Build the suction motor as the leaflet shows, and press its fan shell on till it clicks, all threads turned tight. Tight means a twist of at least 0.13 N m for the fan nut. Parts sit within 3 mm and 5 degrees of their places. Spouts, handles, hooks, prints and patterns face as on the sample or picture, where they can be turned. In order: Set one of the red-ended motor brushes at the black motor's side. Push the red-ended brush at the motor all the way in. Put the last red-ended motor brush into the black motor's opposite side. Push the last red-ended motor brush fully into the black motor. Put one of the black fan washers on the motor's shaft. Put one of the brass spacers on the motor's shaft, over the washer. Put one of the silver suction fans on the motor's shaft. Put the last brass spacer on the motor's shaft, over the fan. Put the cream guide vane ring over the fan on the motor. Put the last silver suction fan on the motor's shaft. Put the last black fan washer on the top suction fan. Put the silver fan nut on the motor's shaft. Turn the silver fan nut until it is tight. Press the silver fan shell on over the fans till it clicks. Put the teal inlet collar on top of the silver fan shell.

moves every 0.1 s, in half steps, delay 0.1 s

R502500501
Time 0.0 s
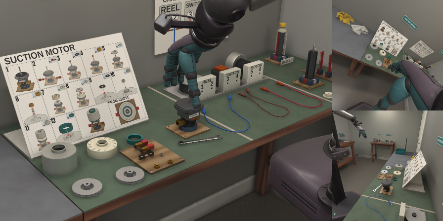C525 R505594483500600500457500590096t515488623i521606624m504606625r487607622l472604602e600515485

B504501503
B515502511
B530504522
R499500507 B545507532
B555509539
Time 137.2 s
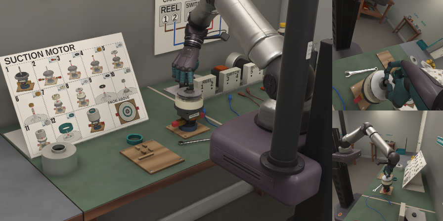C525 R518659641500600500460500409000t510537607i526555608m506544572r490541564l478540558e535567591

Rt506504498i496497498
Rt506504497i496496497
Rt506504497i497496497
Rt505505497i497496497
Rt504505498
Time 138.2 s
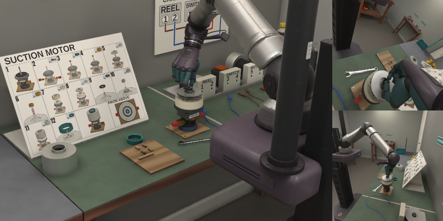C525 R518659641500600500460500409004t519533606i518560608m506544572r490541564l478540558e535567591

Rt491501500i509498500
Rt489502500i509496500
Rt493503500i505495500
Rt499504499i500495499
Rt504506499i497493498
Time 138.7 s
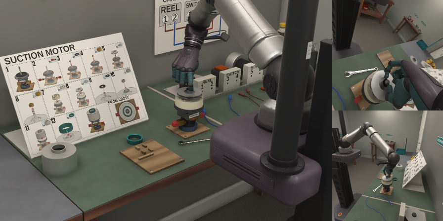C525 R518659641500600500460500409002t508534606i528559608m506544572r490541564l478540558e535567591

Rt506507499i496493498
Rt505505499i497496498
hold
Rt505504498i496497498
Rt506504498
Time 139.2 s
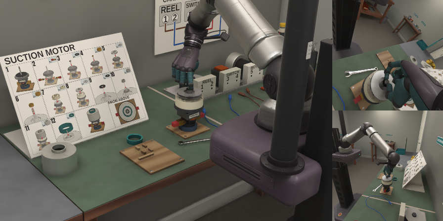C525 R518659641500600500460500409000t510537607i526555608m506544572r490541564l478540558e535567591

Rt507504497i496497497
Ri496496497
Rt506504497
Ri498495498
Rt504505498
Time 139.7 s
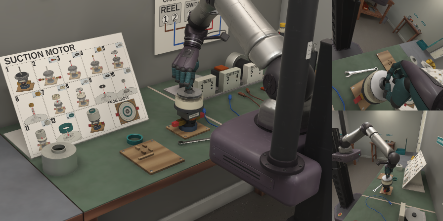C525 R518659641500600500460500408000t516535606i520558608m506544572r490541564l478540558e535567591

Rt502499500i498502500
Rt502498499i498505499
Rt501497499i500505499
Rt497498500i503503500
Rt492500500i507499500
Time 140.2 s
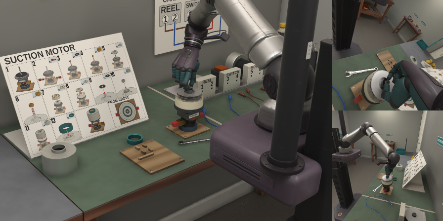C525 R518659641500600500460500409005t519533605i518561608m506544572r490541564l478540558e535567591

Rt490502501i509497500
Rt492503501i507496500
Rt497504500i503495499
Rt502505499i498494499
Rt505507498i496493498
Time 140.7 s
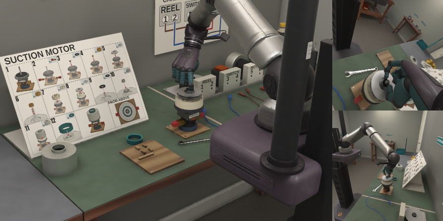C525 R518659641500600500460500409002t508535606i528559608m506544572r490541564l478540558e535567591

Rt505505499i496495499
hold
Rt505504498
Rt506504497i497496497
Rt506504497i496496497
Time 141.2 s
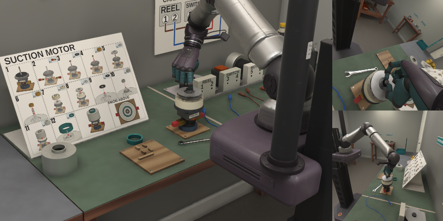C525 R518659641500600500460500409000t510537607i525556609m506544572r490541564l478540558e535567591

Rt507504497i496497497
Rt506505497i496496497
Rt505505497
Rt504505498
Rt502499500i498500500
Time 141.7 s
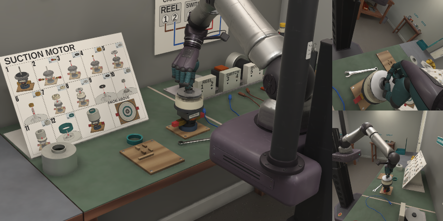C525 R518659641500600500460500408001t517535606i520558608m506544572r490541564l478540558e535567591

Rt502498500i499503500
Rt502497500i499505500
R501500498t499498500i502504500
Rt494499500i505501500
Rt490501500i509498500
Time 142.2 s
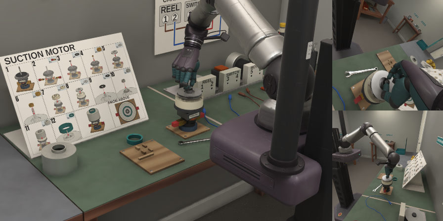C525 R518659641500600500460500409006t519532606i519562608m506544572r490541564l478540558e535567591

Rt490502500i508496500
Rt495503499i505496499
Rt500505499i499494498
Rt504507499i496493498
Rt505507499i496493498
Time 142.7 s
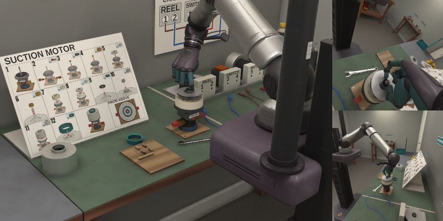C525 R518659641500600500460500409000t508535606i528557608m506544572r490541564l478540558e535567591

Rt505505499i497496499
Rt505504498
Rt506504498i496497498
Rt506504497
Rt506504497i496496497
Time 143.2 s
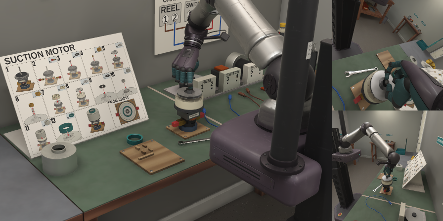C525 R518659641500600500460500409000t510536607i525556608m506544572r490541564l478540558e535567591

Rt506505497i497496497
Rt506505497i497496497
hold
Rt504505498
Rt502499500i499502500
